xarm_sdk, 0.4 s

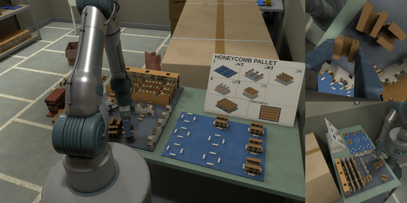R 310 -274 61, 0 0 -100, 90 -44 0, 54. Base. Camera -543 114 872, 69 -43 -58, -56 -83 -5
arm.set_servo_cartesian([310.5, -273.8, 61.3, 179.8, 0.1, 63.6])
arm.set_gripper_position(506)
base.move(0.0, 0.0, 0.0)

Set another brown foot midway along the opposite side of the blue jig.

arm.set_servo_cartesian([253.1, -313.6, 103.7, 180.0, -0.1, 58.4])
arm.set_gripper_position(452)
